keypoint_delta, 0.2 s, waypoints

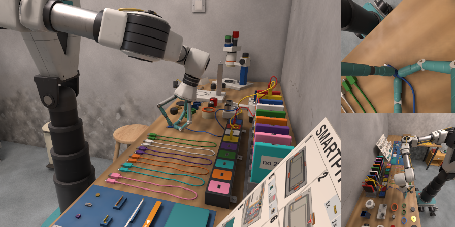R 0 426 915, -33 94 -2, 94 33 5, 8, tips 0 -13 167, 7 3 167, -10 5 167. Base. Camera 409, 0 36 93, 100 1 0

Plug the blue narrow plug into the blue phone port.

R499510499503501500495498500t500500500i500501500m500501501 B500500500
